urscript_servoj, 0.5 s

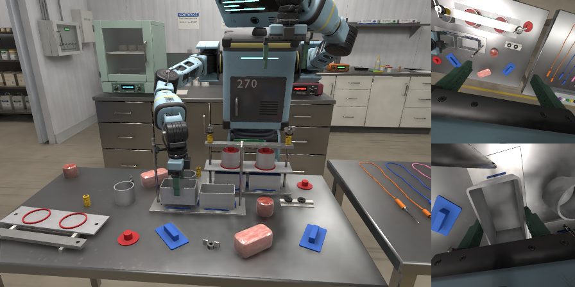R joints 89 29 -108 54 96 -66 115, 577 -296 80, 0 0 -100, -100 -1 0, 70. L joints 116 9 -72 64 97 -115 59, 495 55 503, 0 0 -100, 0 100 0, 110. Torso joints 511. Base. Camera 1467 -91 587, -93 -8 -35, -8 100 0
servoj([1.5544, 0.5106, -1.8889, 0.9487, 1.6842, -1.1497, 2.0007]) # right
rq_move(93) # right
servoj([2.0231, 0.1646, -1.2634, 1.1236, 1.6924, -2.0046, 1.0300]) # left
rq_move(0) # left
set_torso([0.511])
set_base([0.000, 0.000, 0.0000])

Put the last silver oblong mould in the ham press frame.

servoj([1.5471, 0.5043, -1.8926, 0.9452, 1.6761, -1.1478, 2.0076]) # right
rq_move(123) # right
servoj([2.0215, 0.1656, -1.2638, 1.1244, 1.6926, -2.0041, 1.0301]) # left
